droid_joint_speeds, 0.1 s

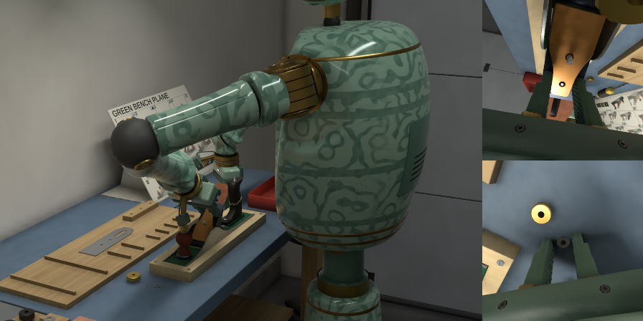R joints 79 37 -113 101 88 -71 48, 437 -179 892, 1 1 -100, 70 -72 0, 24. L joints 78 52 -115 122 87 -25 158, 351 77 980, -1 -72 -70, 100 -1 0, 27. Torso joints 452. Base. Camera -441 1504 1616, 42 -86 -30, -90 -44 0

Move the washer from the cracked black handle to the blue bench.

[0.18, 0.08, 0.03, 0.20, 0.16, -0.16, 0.09, 0.78, 0.00, 0.00, 0.00, 0.00, -0.01, 0.00, 0.01, 1.00, 0.000, 0.000, 0.000, 0.00]
